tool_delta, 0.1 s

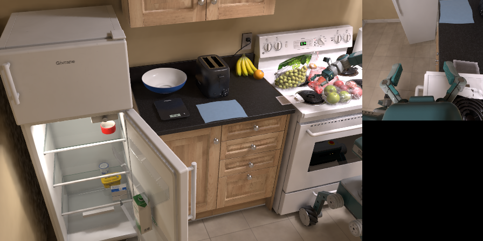R 740 884 1708, -82 46 -35, -38 4 93, 70. Base. Camera 1496, 0 55 83, 100 1 0

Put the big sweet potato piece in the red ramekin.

R487538458484498507500 B500500500
